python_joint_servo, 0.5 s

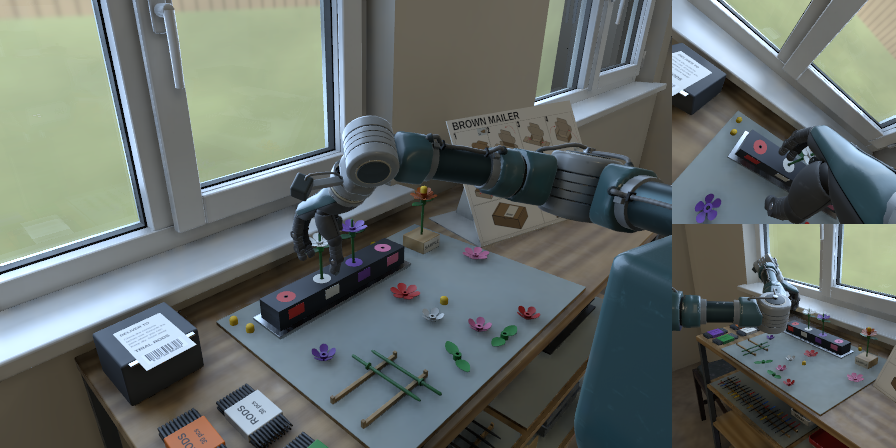R joints 81 15 -74 93 50 -86 59, 583 101 949, -1 -2 -100, 97 24 -2, 56, tips 15 13 125, 24 83 126, 6 84 125, -10 40 66, -21 39 59. Torso joints 618. Base. Camera -43 375 1329, 82 -40 -42, -45 -89 -3
arm.servo_j([1.417, 0.254, -1.294, 1.622, 0.872, -1.509, 1.031])
arm.gripper.move(0.056)
arm.move_thumb(0.015, 0.013, 0.125)
arm.move_index(0.024, 0.083, 0.126)
arm.move_middle(0.006, 0.084, 0.125)
arm.move_ring(-0.010, 0.040, 0.066)
arm.move_little(-0.021, 0.039, 0.059)
torso.move(0.618)
base.move(0.000, 0.000, 0.000)

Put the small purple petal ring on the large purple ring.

arm.servo_j([1.259, 0.214, -1.410, 1.781, 0.665, -1.560, 1.305])
arm.gripper.move(0.037)
arm.move_thumb(0.016, 0.025, 0.123)
arm.move_index(0.023, 0.071, 0.125)
arm.move_middle(0.006, 0.071, 0.124)
arm.move_ring(-0.010, 0.040, 0.064)
arm.move_little(-0.021, 0.040, 0.058)
